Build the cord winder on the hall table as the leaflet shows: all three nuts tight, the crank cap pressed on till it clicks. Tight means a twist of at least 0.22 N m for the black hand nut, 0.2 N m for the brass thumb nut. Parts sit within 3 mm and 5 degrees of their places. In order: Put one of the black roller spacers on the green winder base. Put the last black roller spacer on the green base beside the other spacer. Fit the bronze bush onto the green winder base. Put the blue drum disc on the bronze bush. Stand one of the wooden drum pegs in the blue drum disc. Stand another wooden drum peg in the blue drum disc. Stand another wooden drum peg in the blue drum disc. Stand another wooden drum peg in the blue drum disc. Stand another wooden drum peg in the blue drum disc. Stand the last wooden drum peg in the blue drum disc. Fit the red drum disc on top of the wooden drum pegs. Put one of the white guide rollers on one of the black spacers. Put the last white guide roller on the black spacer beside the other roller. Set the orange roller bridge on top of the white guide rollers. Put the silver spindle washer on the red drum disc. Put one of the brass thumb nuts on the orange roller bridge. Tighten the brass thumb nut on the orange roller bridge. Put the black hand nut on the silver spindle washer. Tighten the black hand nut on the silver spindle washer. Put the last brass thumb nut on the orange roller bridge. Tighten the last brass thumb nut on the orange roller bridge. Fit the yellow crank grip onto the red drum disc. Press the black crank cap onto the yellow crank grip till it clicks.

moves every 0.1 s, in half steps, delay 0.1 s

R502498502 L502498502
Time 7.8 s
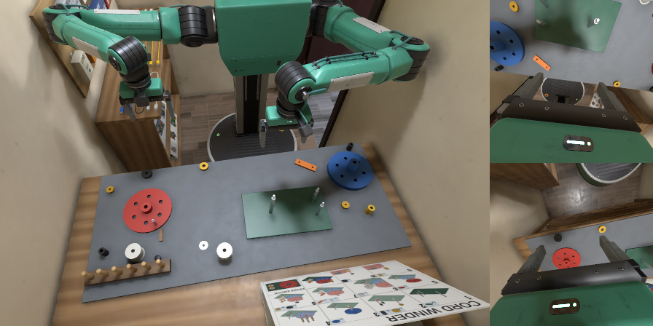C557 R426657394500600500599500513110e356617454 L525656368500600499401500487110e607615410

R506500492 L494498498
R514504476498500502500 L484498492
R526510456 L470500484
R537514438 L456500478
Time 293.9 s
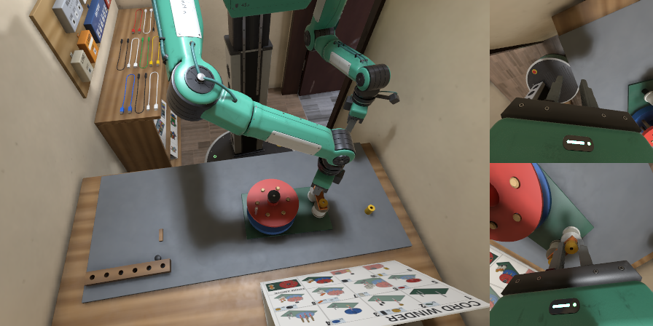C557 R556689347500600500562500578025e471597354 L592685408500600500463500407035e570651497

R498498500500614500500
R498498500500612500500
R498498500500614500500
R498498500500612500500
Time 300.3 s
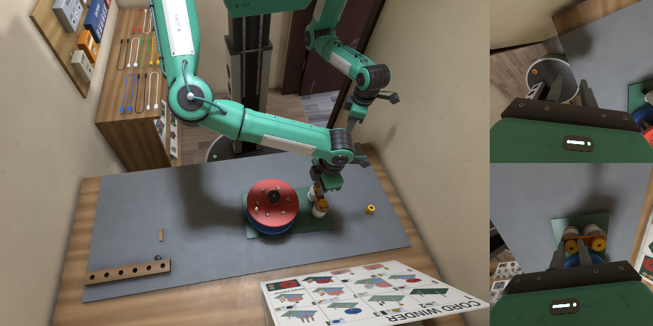C557 R556689347500600500498500400025e467612362 L592685408500600500463500407035e570651497

R496500500500614500500
R496500501500612500500
R496500501500614500500e503536529
R496498501500614500500
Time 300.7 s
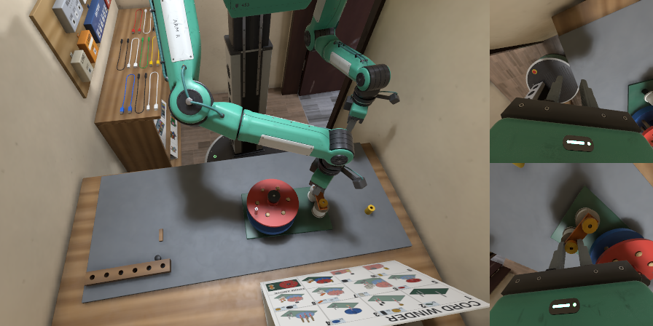C557 R556689347500600499425500434025e466619367 L592685408500600500463500407035e570651497

R498498502502610500500
R498498502502588500500
R498498502500562500500
R498498502500532500500
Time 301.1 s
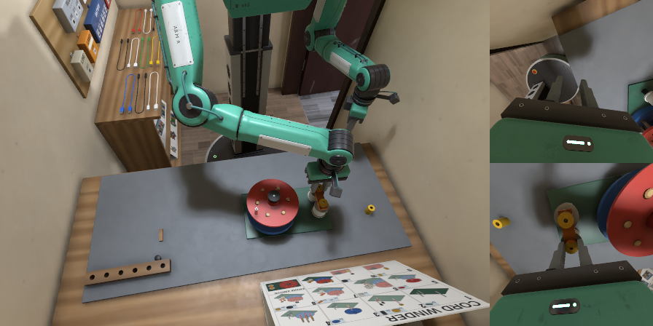C557 R556689347500600500400500499025e467624372 L592685408500600500463500407035e570651497

R498498502500512500500
hold
hold
R498498502500478500510
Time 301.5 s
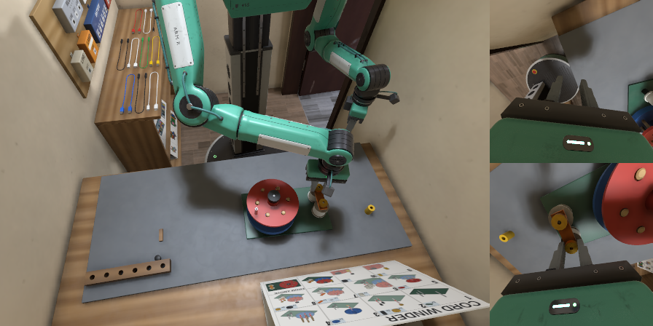C557 R556689347500600500400500509025e467624372 L592685408500600500463500407035e570651497

R498498502500452500500
R498498500500424500500
R498500502500402500500
R498498502500390500500
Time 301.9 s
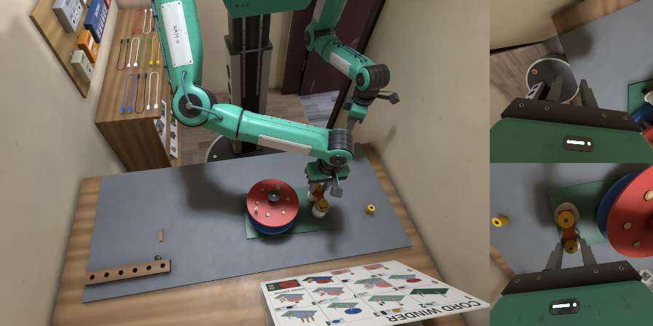C557 R556689346500600500405500468035e466620368 L592685408500600500463500407035e570651497

R500498502500386500500
R500498502500388498500e502474480
R498498502500386498500
R498496502500386500500
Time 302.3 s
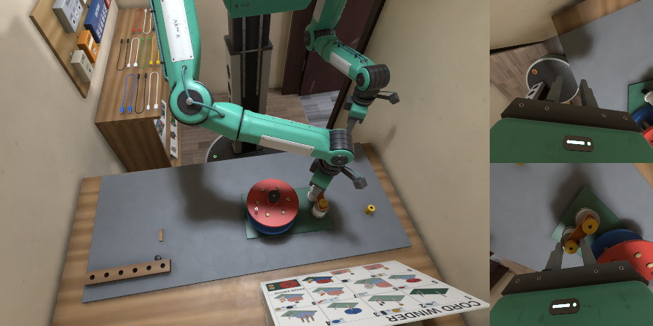C557 R556689347500600500459500409035e466614363 L592685408500600500463500407035e570651497

R498496502500386500500
R500498502500388500500
R500498502500388500500
R500498502500386500500
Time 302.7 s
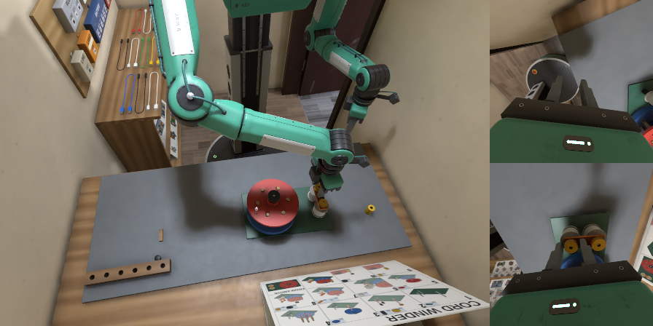C557 R556689347500600499540499408035e468607359 L592685408500600500463500407035e570651497

R498498502500386500500e507480489
R498498502502388500500
R500498502502388500500
R498498500500388500500
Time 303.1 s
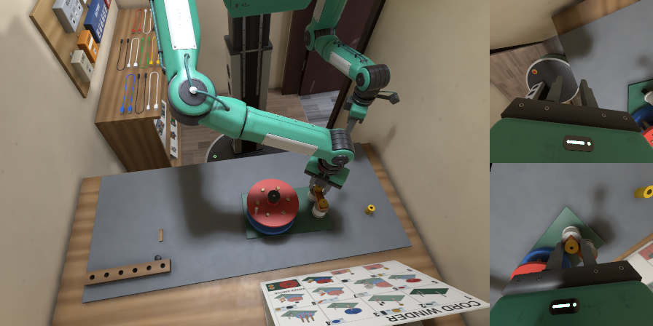C557 R556689347500600500595500467035e469602356 L592685408500600500463500407035e570651497

R498498502500386500500
R498498502500386500500
R500496502500386500500
R498498502500386500500
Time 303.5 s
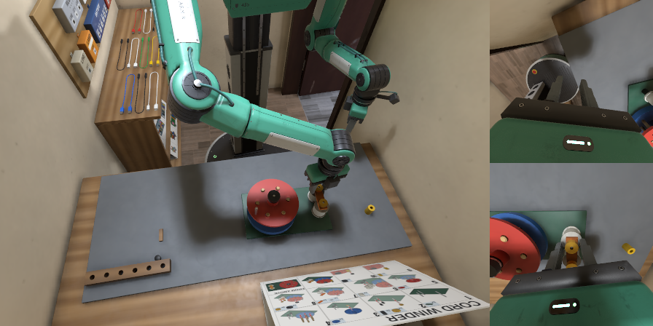C557 R556689347500600500588500548035e471597354 L592685408500600500463500407035e570651497

R498498502500390500500
R498498502500412500500
R500496500500442500487
R498498502500488500500
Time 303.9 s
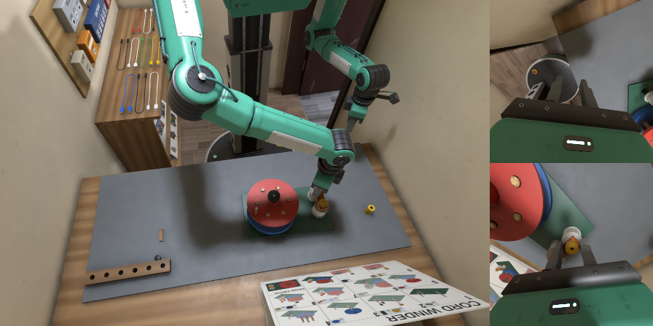C557 R556689347500600500535500594035e472594353 L592685408500600500463500407035e570651497

R498498502500534500500
R498498500500574500500
R498498500500600500500e491524509
R498498500500610500495
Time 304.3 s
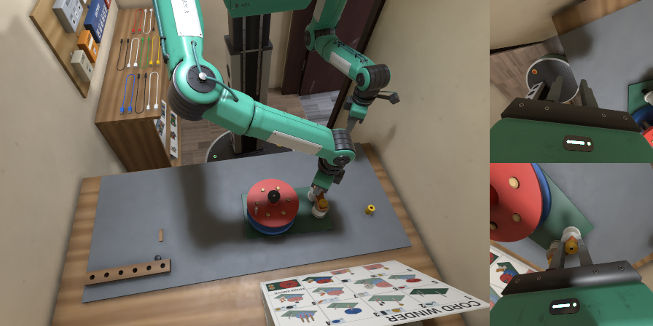C557 R556689347500600500562500578025e471596354 L592685408500600500463500407035e570651497

R498498500500614500500
R498498500500614500500
R498498500500616500500
R498498500500614500500
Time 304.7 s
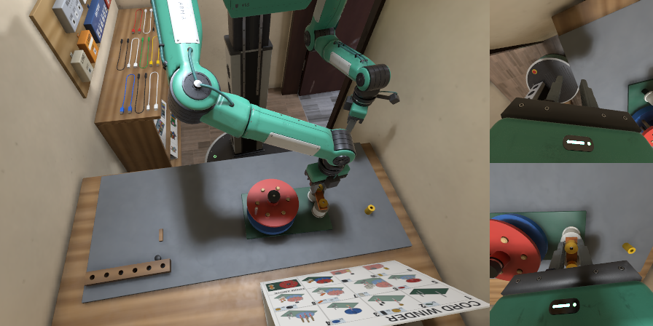C557 R556689347500600500600500507025e470601356 L592685408500600500463500407035e570651497

R498498500498614500500
R498498500498614500500
R498498500500614500500
R498498500500612500500e494532519
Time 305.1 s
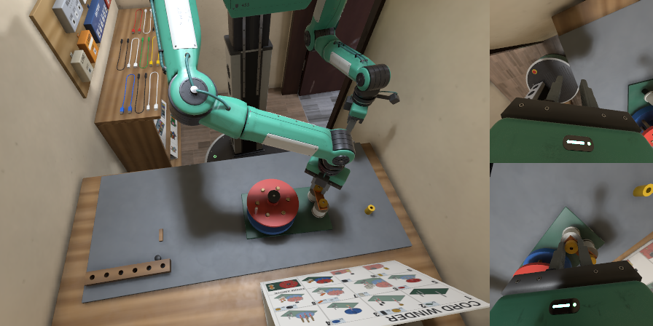C557 R556689347500600500572500431025e468606358 L592685408500600500463500407035e570651497

R498498500500614500500
R498498500500614500500
R496498500500614500500
R498498500500614500500
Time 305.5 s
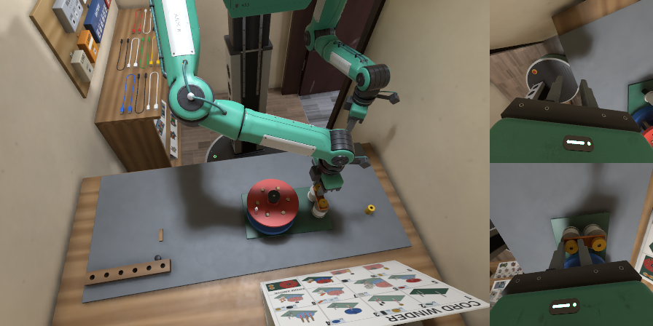C557 R556689347500600500497500400025e467612362 L592685408500600500463500407035e570651497

R498498500500614500500
R498498502500614500500
R498498502500614500500
R498498502500614500500
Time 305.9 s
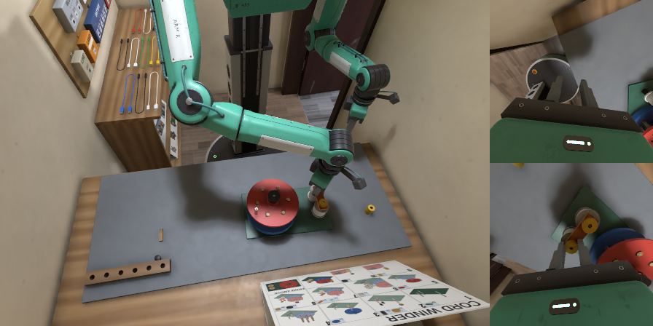C557 R556689347500600500424500435025e466618367 L592685408500600500463500407035e570651497

R498498502500608500500e504532531
R498498502500588500500
R498498502500562500500
R498498502500532500500
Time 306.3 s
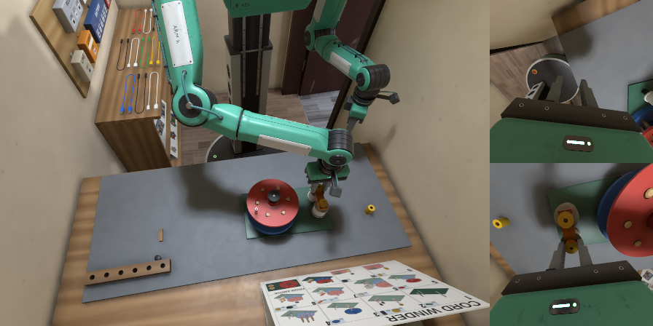C557 R556689347500600500400500499025e467624372 L592685408500600500463500407035e570651497

hold
R498498502500502500500
hold
hold
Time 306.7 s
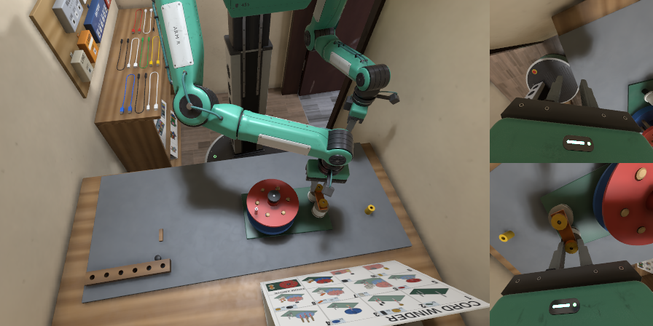C557 R556689347500600499400500509025e467624372 L592685408500600500463500407035e570651497

hold
R498498502500480500510
R498498500500454500500
R498498500500424500500
R498498502500404500500
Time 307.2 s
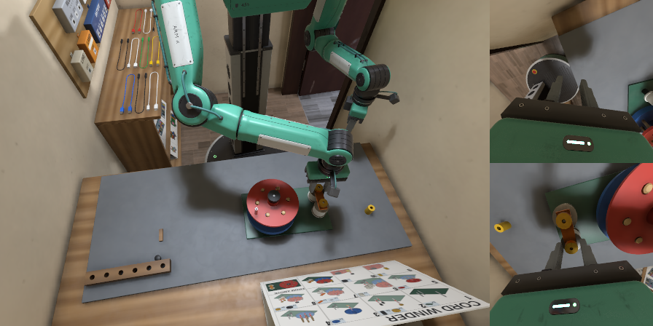C557 R556689347500600499402500478035e466621370 L592685408500600500463500407035e570651497

R498498502500392500500
R498498502500392500500
R500498502500392500500
R500498502500390500500
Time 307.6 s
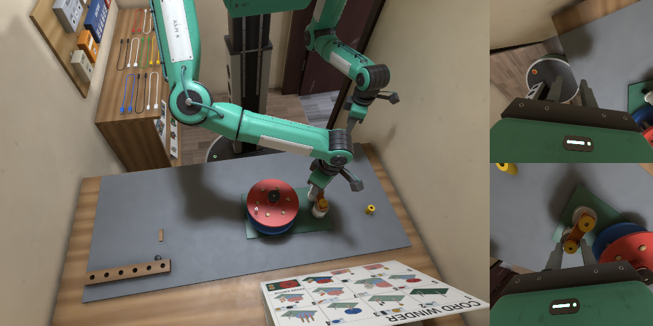C557 R556689347500600500447500415035e466615364 L592685408500600500463500407035e570651497

R500498502500388500500e504476482
R498498502500392500500
R498498502500392500500
R498496502500390500500
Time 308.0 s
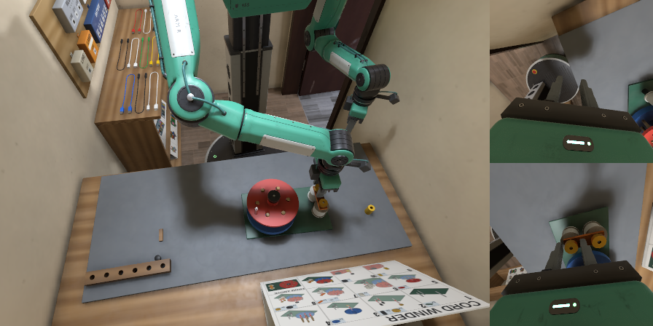C557 R556689347500600499525499403035e467609360 L592685408500600500463500407035e570651497

R500498502502390500500
R500498502502390500500
R498498502500390500500
R498496502500390498500
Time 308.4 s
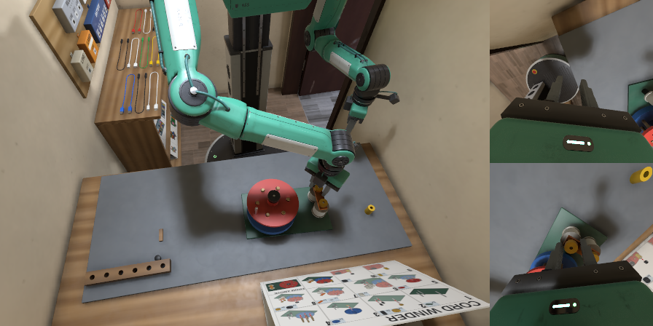C557 R556689347500600500587500451035e469603357 L592685408500600500463500407035e570651497

R498496502500390500500
R498498502500390500500
R500498502500390500500e509486493
R500498502500390500500
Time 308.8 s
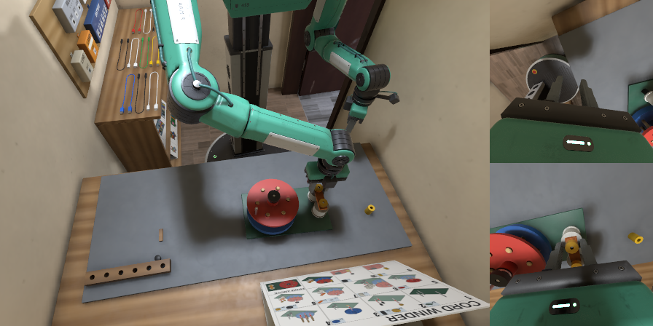C557 R556689347500600500596500529035e470599355 L592685408500600500463500407035e570651497

R498498502500390500500
R498498500500394500500
R498500502500414500500
R498498502500444500477
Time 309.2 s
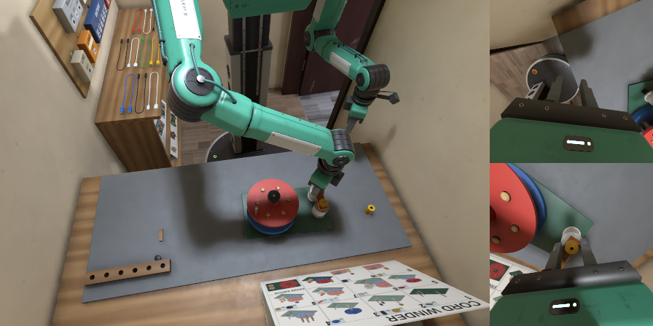C557 R556689347500600500551500586035e472595353 L592685408500600500463500407035e570651497

R500496502500490500500
R498498500500532500500
R498498500500570500500
R498498500500598500500
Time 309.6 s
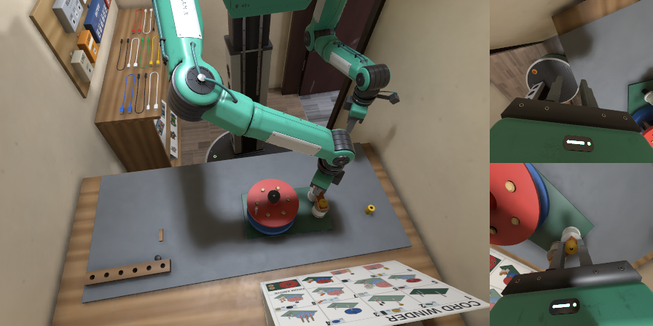C557 R556689347500600500564500577025e471596353 L592685408500600500463500407035e570651497

R498498500500610500500
R498498500500610500500
R498498500500610500500
R498498500500612500500
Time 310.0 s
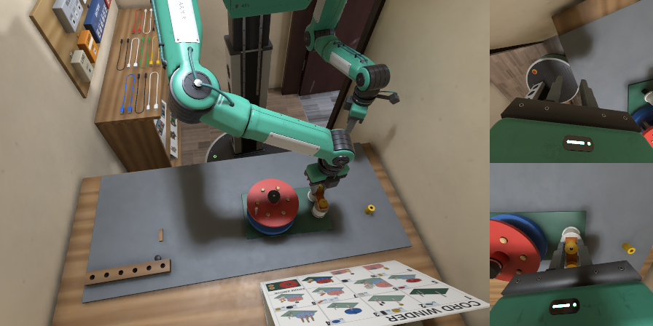C557 R556689347500600500600500507025e470600355 L592685408500600500463500407035e570651497

R498498500500608500500e492528515
R498498500500610500500
R498498500500610500500
R498498500500610500500
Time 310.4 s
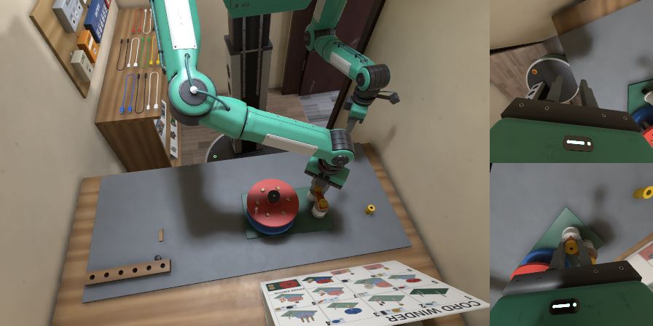C557 R556689347500600500574500433025e468605358 L592685408500600500463500407035e570651497

R498498500500610500500
R496498500500610500500
R496498500500610500500
R496498500500610500500
